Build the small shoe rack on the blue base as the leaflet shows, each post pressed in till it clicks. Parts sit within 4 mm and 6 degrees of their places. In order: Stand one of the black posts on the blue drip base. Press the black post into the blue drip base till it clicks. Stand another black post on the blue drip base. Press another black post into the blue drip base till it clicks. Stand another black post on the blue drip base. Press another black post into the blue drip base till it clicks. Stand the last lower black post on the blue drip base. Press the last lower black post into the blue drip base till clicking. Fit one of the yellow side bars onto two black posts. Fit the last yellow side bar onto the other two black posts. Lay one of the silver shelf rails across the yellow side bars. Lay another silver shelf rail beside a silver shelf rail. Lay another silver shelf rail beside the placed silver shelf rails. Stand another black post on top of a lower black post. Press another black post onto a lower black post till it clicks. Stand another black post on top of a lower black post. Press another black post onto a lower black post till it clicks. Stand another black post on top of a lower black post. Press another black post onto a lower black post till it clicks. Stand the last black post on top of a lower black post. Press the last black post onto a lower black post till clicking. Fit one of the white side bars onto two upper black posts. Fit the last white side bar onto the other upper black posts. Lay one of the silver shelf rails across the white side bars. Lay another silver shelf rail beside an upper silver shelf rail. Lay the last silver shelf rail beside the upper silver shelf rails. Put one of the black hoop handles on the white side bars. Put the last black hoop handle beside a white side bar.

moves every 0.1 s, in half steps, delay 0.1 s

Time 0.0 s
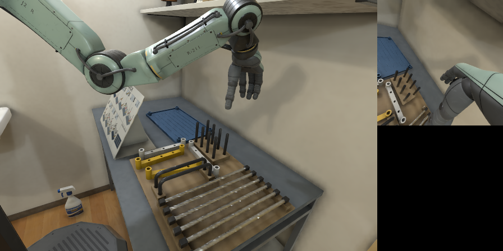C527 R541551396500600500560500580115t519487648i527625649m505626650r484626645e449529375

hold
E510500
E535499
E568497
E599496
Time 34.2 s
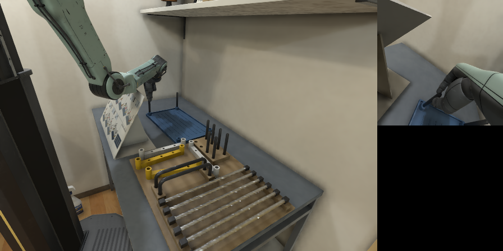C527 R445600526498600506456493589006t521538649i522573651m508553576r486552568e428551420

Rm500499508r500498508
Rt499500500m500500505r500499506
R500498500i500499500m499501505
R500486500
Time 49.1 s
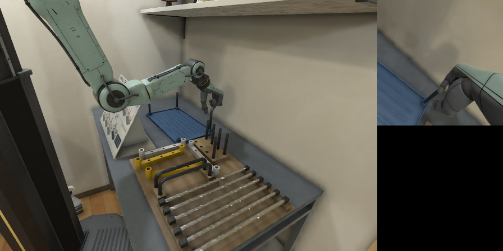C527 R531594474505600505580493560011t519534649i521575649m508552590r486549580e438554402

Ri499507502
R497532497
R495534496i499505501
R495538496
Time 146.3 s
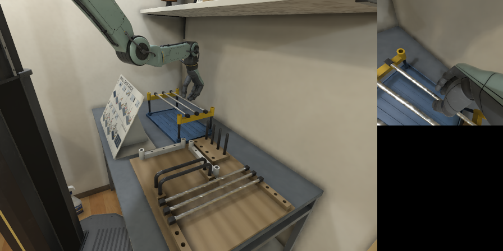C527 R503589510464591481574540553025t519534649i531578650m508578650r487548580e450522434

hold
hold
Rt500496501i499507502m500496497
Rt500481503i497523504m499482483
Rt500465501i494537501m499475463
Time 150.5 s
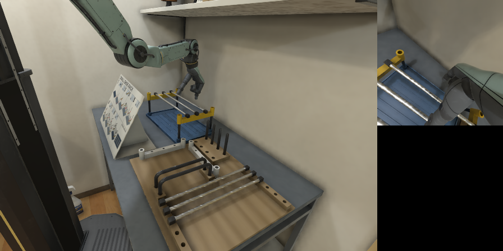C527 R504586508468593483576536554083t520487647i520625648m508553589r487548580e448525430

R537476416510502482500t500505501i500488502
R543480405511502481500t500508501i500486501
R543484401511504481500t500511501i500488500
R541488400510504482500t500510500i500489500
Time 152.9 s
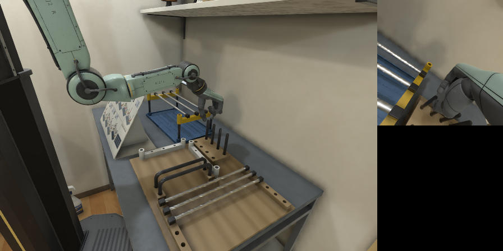C527 R528594450506600503587494549009t520535648i521574649m508552589r486548579e424544390

R502524501t500500501i500503500m499500500r500500501
R500522500m499500501
hold
hold
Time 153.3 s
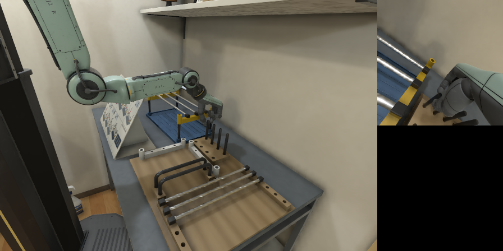C527 R528600450505600503587494549011t520535649i521577649m508552589r487548579e424544390

R500500500
hold
Rt500504500
Rt500507500i500497501
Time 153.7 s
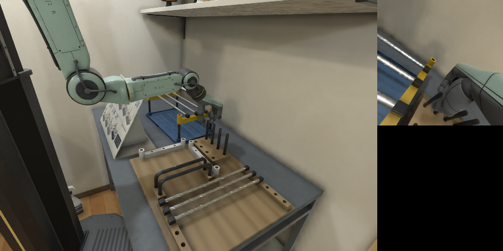C527 R528600450505600503587494549013t520534649i521579650m508552590r487548580e424544390

hold
Rt500506499i500496500
Rt499505500i500494500
Rt499505500i500494500
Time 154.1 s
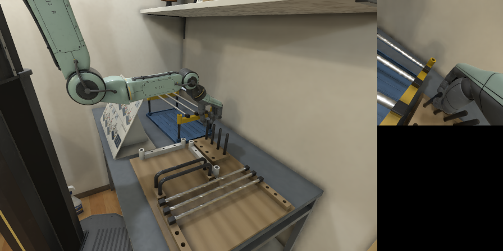C527 R528600450506600503587494549005t520541649i521576651m508552590r487548580e424544390

Ri501494500
Rt501502499i501496499
R500500500t501507497i501492497m500500497r500500498
Rt502513495i502487495m500499496r500500496
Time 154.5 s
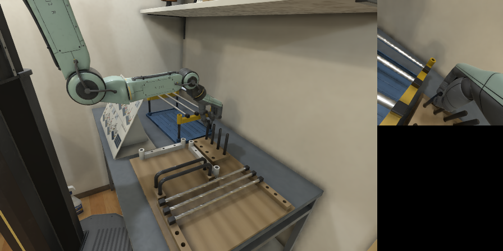C527 R528600450506600503587494549000t519543649i521572651m508552590r487548580e424544390

R500498500t502515495i502487495
R500486500m500500496r500500496
R500476500m500500496r500500497
R500472500r500500497
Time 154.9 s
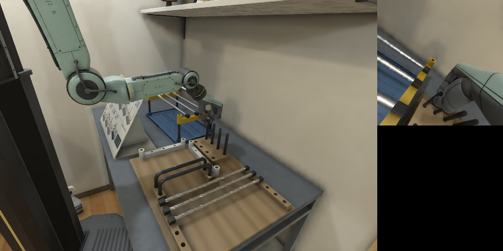C527 R528599450506600503587494549000t520544648i521570650m508552586r487548575e424544390

R500468500501500498500m500500496r500501497
R500462500500496496500
R497452501501492494500m500500496r500501497
R496434505502490490500
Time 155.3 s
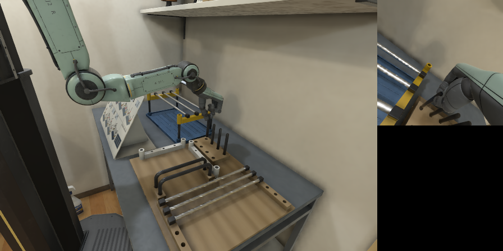C527 R528591451508600503585492551000t520544648i521570650m508552580r487549571e423544390

R494418508501488487500m500500497r500501497
R490408518502484486500
R483406530502482486500m500501498r500501498
R476414546502480486500
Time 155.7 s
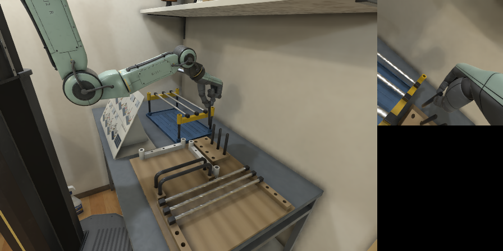C527 R527575453516598506580483558000t520544648i521570650m508552577r487550568e422544389

R467426562501480487500
R457444573500482489500
R453458582500482489500
R449470587501484492500
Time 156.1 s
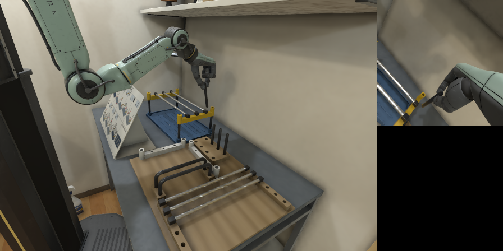C527 R520558465525596509568475569000t520544648i521570650m508553576r487551567e422544391

R448480589501484494500
R448488589502484496500
R449492591501486498500
R451494592500488500500
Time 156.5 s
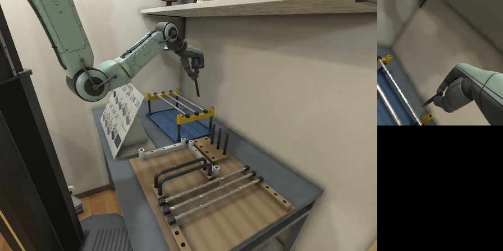C527 R509553485529595512558472577000t520544648i521570650m508553576r487551567e423543396

R451498592499486502500
R453502593498486504500
R455504594498488506500
R458506595498490506500
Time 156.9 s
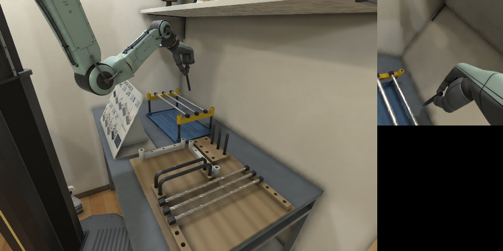C527 R498553506528595514550474582000t520544648i521570650m508553576r487551567e426541406

R462508597497490507500
R466510599497490512500
R470514598496490514500
R479516598494492515500
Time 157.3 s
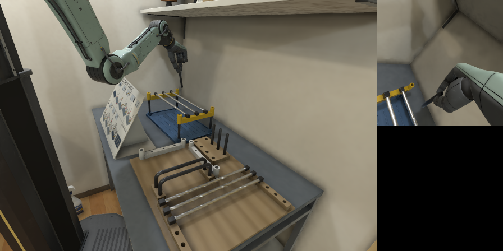C527 R489555527521597512546479587000t520544648i521570650m508553576r487551567e430536421

R489518596493492517500
R501516583495492517500
R511516564495494515500
R515514535497498512500
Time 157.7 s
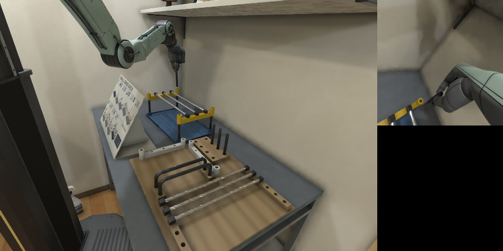C527 R485559550507600506541491591000t520544648i521570650m508553576r487551567e438522442

R514512513499500506500
R508506501501500503500
hold
hold
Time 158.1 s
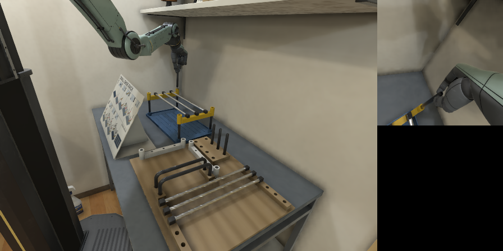C527 R487561553502600505541495591000t520544648i521570650m508553576r487551567e440519444

hold
hold
R501504498
R501508498
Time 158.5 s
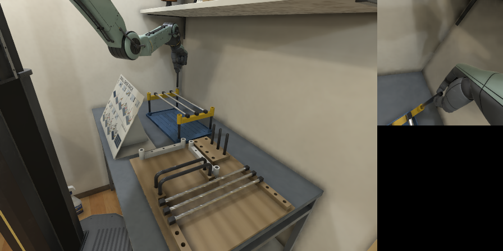C527 R487562553502600505541494591000t520544648i521570650m508553576r487551567e440519444

R501510498
R500510500
R500510500
R500508500
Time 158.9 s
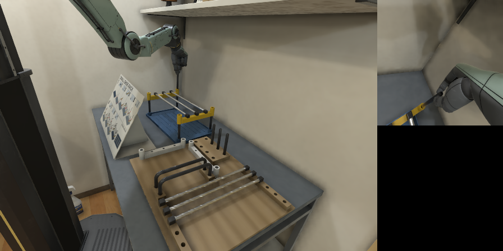C527 R487564553502600505541494591000t520544648i521570650m508553576r487551567e440520444

R500508500
R498510499
R498510499
R500510500
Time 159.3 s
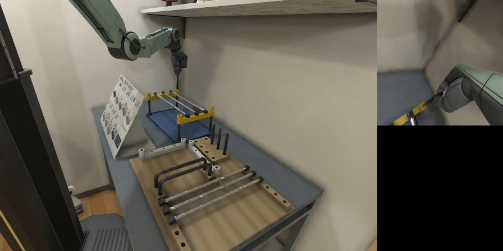C527 R487566553502600505541494591000t520544648i521570650m508553576r487551567e440520443

R500510500
R500508500501500498500
hold
hold
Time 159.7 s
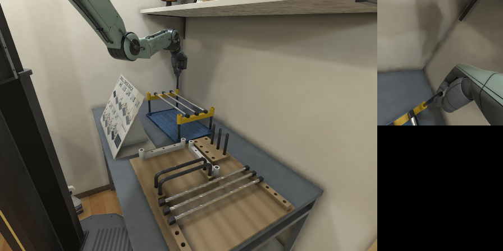C527 R487568553503600505541494591000t520544648i521570650m508553576r487551567e440520443

Ri502488497m500501499r500501500
Rt501507498i501494498
Rt500499500i500499500m500499500r500499500
Ri500500499m500499501r500499500
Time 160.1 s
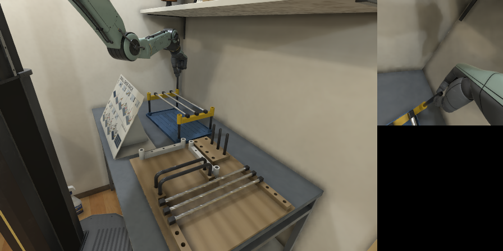C527 R487568553503600506541494591000t520544648i522571650m508554576r487552567e439520443

Rt500499500i500501500
Rt500499500
Rt500499500i500501500
Rt500494500i499505500m500500501r500500501
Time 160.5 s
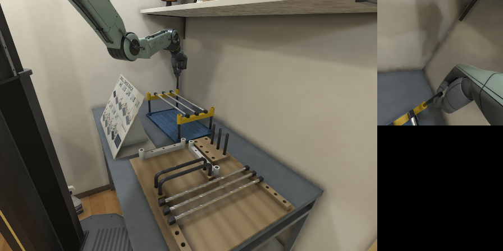C527 R487568553503600506541494591002t520542649i521573650m508553577r487551567e439520443

Rt500492500i499507500m500498504r500498506
Ri499505500m500499508r500499508
Rm500501506r500500508
Rm500500504r500499506
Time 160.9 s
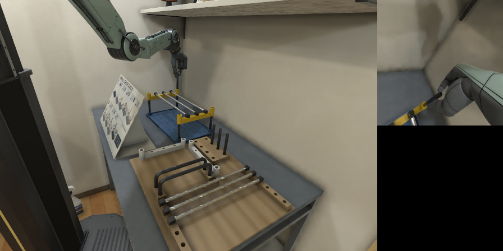C527 R487568553503600506541494591012t519534649i521579650m508551582r487549574e439520443

Rm500500503r500499504
R501492498m500500503r500499503
R501480498m500500503
R499470497m500500503
